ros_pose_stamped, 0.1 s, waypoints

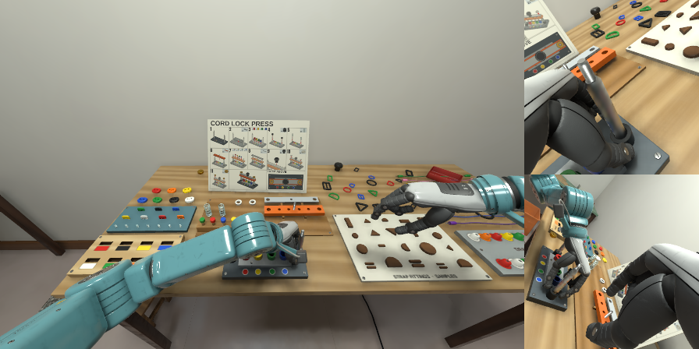R 441 -270 202, 15 35 -93, 37 85 38, 26, tips 15 19 124, 15 75 125, 6 44 74. L 467 -96 40, -13 -35 -93, -94 33 1, 16, tips 15 -25 124, 15 -67 125, 6 -45 63. Base. Head 0 35. Camera 198 0 499, 81 0 -58, 0 -100 0
right_pose: {position: {x: 0.4413, y: -0.2703, z: 0.2017}, orientation: {x: 0.199, y: 0.961, z: 0.189, w: 0.037}}
right_gripper: {position: 0.0255}
right_thumb: {thumb_x: 0.0154, thumb_y: 0.0187, thumb_z: 0.1244}
right_index: {index_x: 0.0154, index_y: 0.0749, index_z: 0.1255}
right_middle: {middle_x: 0.0060, middle_y: 0.0436, middle_z: 0.0742}
left_pose: {position: {x: 0.4668, y: -0.0964, z: 0.0398}, orientation: {x: 0.569, y: -0.800, z: 0.106, w: 0.159}}
left_gripper: {position: 0.0162}
left_thumb: {thumb_x: 0.0154, thumb_y: -0.0248, thumb_z: 0.1244}
left_index: {index_x: 0.0154, index_y: -0.0672, index_z: 0.1253}
left_middle: {middle_x: 0.0065, middle_y: -0.0447, middle_z: 0.0632}
base: {forward: 0.0000, left: 0.0000, turn_left: 0.000}
head: {pan: -0.001, tilt: 0.619}

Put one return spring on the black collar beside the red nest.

right_pose: {position: {x: 0.4412, y: -0.2703, z: 0.2017}, orientation: {x: 0.202, y: 0.960, z: 0.189, w: 0.037}}
right_thumb: {thumb_x: 0.0155, thumb_y: 0.0181, thumb_z: 0.1244}
right_index: {index_x: 0.0154, index_y: 0.0752, index_z: 0.1254}
right_middle: {middle_x: 0.0058, middle_y: 0.0438, middle_z: 0.0727}
left_pose: {position: {x: 0.4799, y: -0.0715, z: 0.0840}, orientation: {x: 0.567, y: -0.800, z: 0.112, w: 0.160}}
left_gripper: {position: 0.0199}
left_thumb: {thumb_x: 0.0155, thumb_y: -0.0221, thumb_z: 0.1243}
left_index: {index_x: 0.0154, index_y: -0.0705, index_z: 0.1253}
left_middle: {middle_x: 0.0065, middle_y: -0.0437, middle_z: 0.0720}
base: {forward: 0.0000, left: -0.0003, turn_left: 0.000}
head: {pan: -0.002, tilt: 0.622}
